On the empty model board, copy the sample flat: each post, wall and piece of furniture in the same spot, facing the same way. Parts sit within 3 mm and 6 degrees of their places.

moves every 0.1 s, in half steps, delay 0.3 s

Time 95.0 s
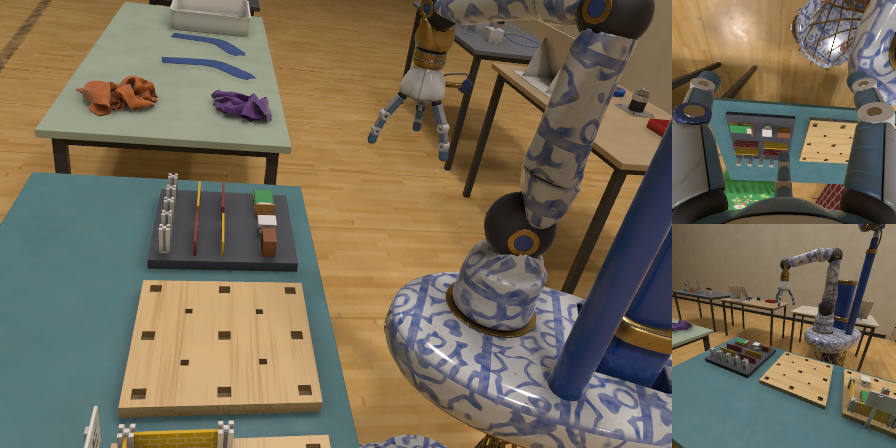C531 R551603516500600501473501404142t500418647i571541647m429541647e596523451

hold
B502497504
B506488515
B512475530
B519464544
B524455556
B528449564
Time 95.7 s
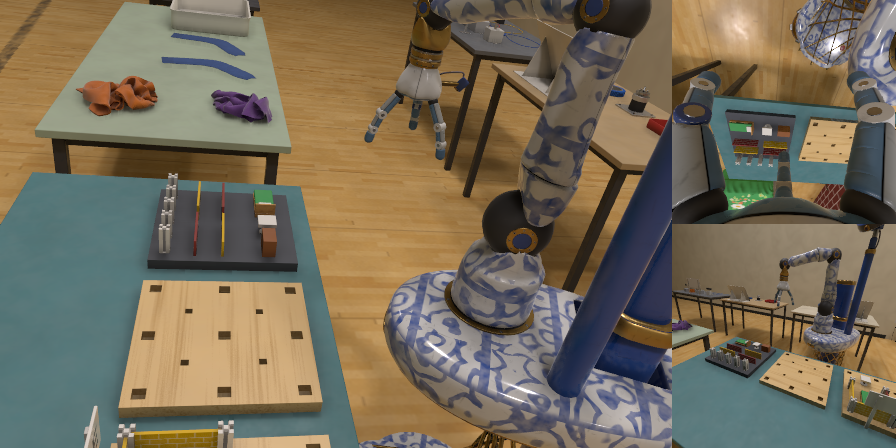C531 R546603519499600501477501403142t500418647i571541647m429541647e594523456

B530445569
B531444571
B530445569
B527450561
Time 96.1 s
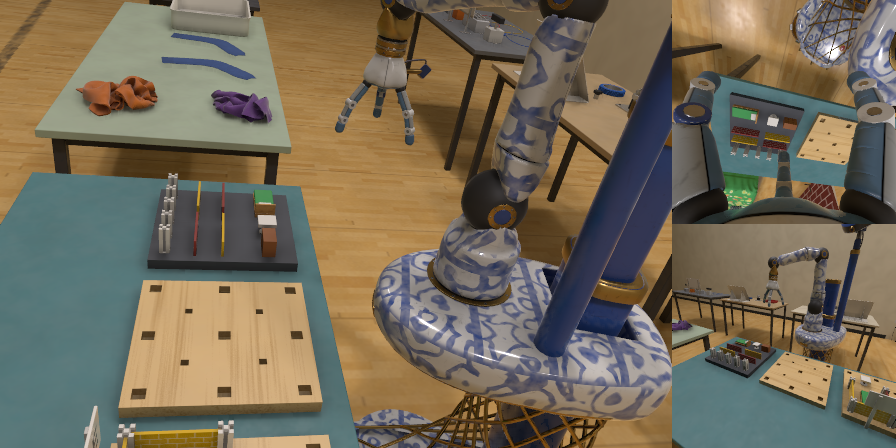C531 R528603531499600501495501400142t500418647i571541647m429541647e586523477

B522458551
B517469539
B510481524
hold
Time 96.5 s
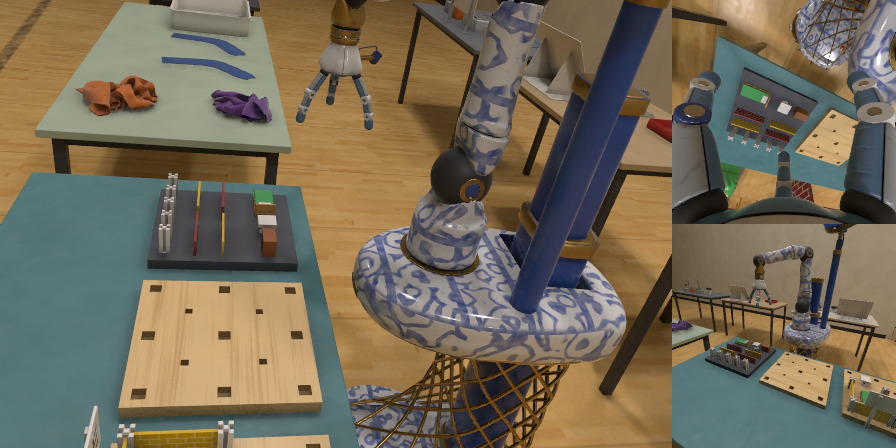C531 R506603539499600500513501401142t500418647i571541647m429541647e574523497

hold
hold
hold
hold
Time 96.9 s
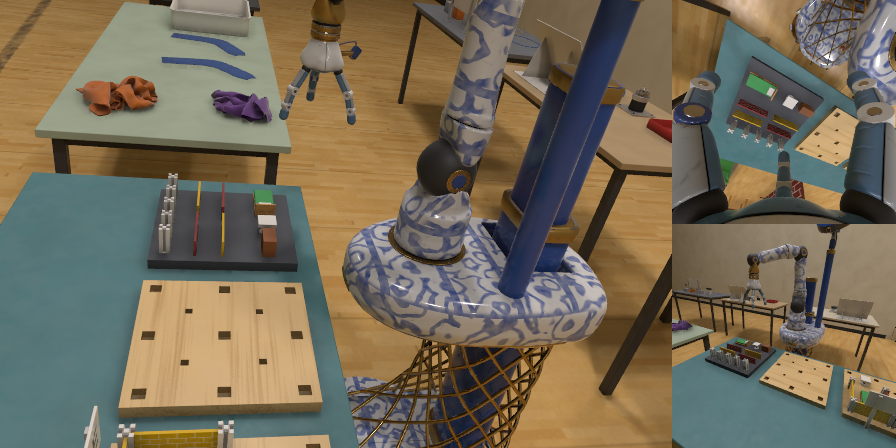C531 R501603540499600501517501401142t500418647i571541647m429541647e570523501

hold
hold
hold
R495506502500516500500t500504500i497498500m503498500
